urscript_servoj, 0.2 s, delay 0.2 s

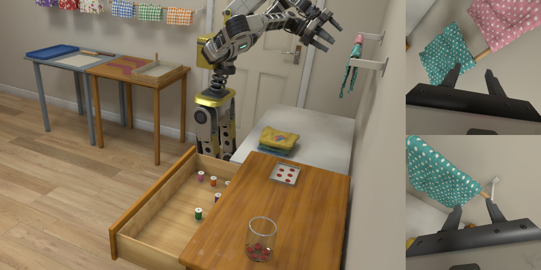R joints 133 37 -105 110 -118 65 29, 550 -108 1329, 91 9 -40, 37 -62 69, 56. L joints 147 32 -117 104 -98 65 27, 535 127 1342, 84 3 -54, 38 68 63, 56. Torso joints 482. Base. Camera 787 -1684 1644, -41 78 -46, 87 49 5
servoj([2.3155, 0.6472, -1.8411, 1.9122, -2.0645, 1.1359, 0.4976]) # right
rq_move(126) # right
servoj([2.5572, 0.5525, -2.0398, 1.8077, -1.7066, 1.1423, 0.4659]) # left
rq_move(125) # left
set_torso([0.482])
set_base([0.000, 0.000, 0.0000])

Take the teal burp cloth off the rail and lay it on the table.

servoj([2.3191, 0.6058, -1.8647, 1.7546, -1.8810, 1.0501, 0.1038]) # right
servoj([2.4671, 0.5053, -1.9863, 1.5815, -1.5089, 1.1454, -0.0029]) # left
set_base([0.000, 0.000, -0.0004])
